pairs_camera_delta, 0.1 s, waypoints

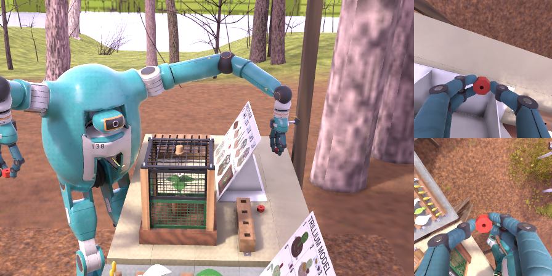R -542 90 1313, -3 91 41, -91 -20 37, 19, tips 0 -19 145, 12 18 146, -12 17 147. L 287 48 1944, -2 92 40, 24 39 -89, 18, tips 0 18 145, 12 -19 146, -12 -17 146. Base. Camera 974, 2 -91 -40

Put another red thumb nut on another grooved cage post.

R: position x=+10 y=-2 z=+5 rotation rx=+0.0 ry=-0.5 rz=-0.3 grip=-16 thumb thumb_x=+0 thumb_y=+13 thumb_z=-5 index index_x=+0 index_y=-10 index_z=-3 middle middle_x=+0 middle_y=-11 middle_z=-4 | L: position x=+0 y=-7 z=-9 rotation rx=-0.1 ry=+0.0 rz=+0.1 grip=-14 thumb thumb_x=+0 thumb_y=-19 thumb_z=-8 index index_x=+0 index_y=+16 index_z=-6 middle middle_x=+0 middle_y=+15 middle_z=-6 | base forward=+0 left=+0 turn_left=+0.0
